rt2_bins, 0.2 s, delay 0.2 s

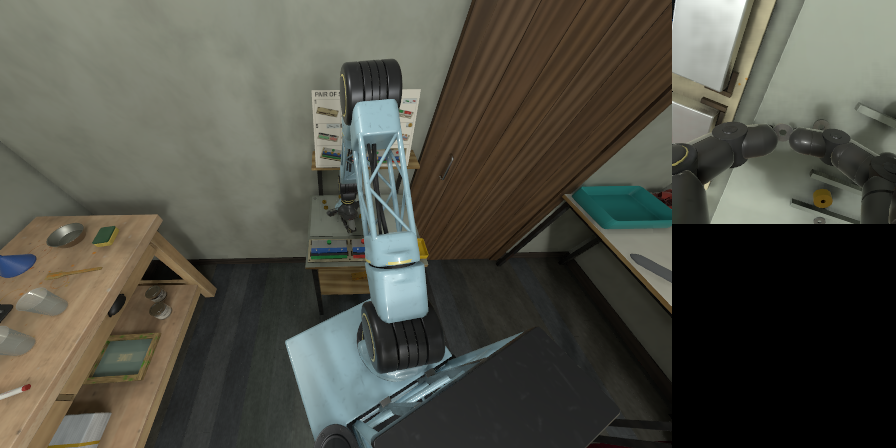R 617 -180 46, -3 0 -100, 100 -5 -3, 9, tips 0 -18 158, 30 107 170, 0 14 160, -30 103 172. Camera 8 171 936, 57 -27 -78, -43 -90 0

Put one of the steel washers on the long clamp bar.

0 126 133 129 128 128 128 255 128 128 128 128 126 129 128 128 128 128 127 129
